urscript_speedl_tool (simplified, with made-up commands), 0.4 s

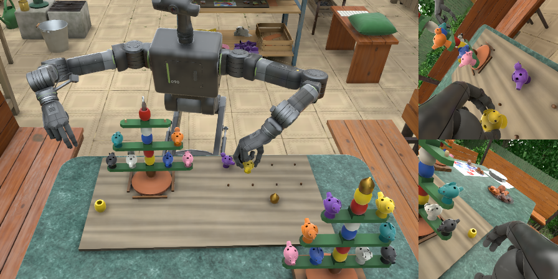R -450 814 1000, 22 97 -9, 37 -17 -91, 45, tips 15 17 124, 24 76 125, 6 77 125, -10 40 66, -22 39 60. L 152 894 983, 0 98 -21, 100 0 -1, 30, tips 16 -24 124, 24 -68 125, 6 -69 125, -10 -40 62, -21 -39 56. Base. Camera 999, 1 63 78, 100 -2 0

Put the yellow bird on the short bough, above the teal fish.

right: speedl(in_tool([0.000, 0.000, 0.000, 0.00, 0.00, 0.00]), a=5)
right: rq_move(137)
right: set_thumb([0.000, 0.000, 0.000])
right: set_index([0.000, 0.000, 0.000])
right: set_middle([0.000, 0.000, 0.000])
right: set_ring([0.000, 0.000, 0.000])
right: set_little([0.000, 0.000, 0.000])
left: speedl(in_tool([0.081, -0.183, -0.136, 0.00, 0.00, 0.00]), a=5)
left: rq_move(216)
left: set_thumb([0.000, -0.004, 0.000])
left: set_index([0.000, 0.002, 0.000])
left: set_middle([0.000, 0.003, 0.000])
left: set_ring([0.000, -0.001, -0.008])
left: set_little([-0.001, 0.000, -0.007])
set_base([0.000, 0.000, 0.000])
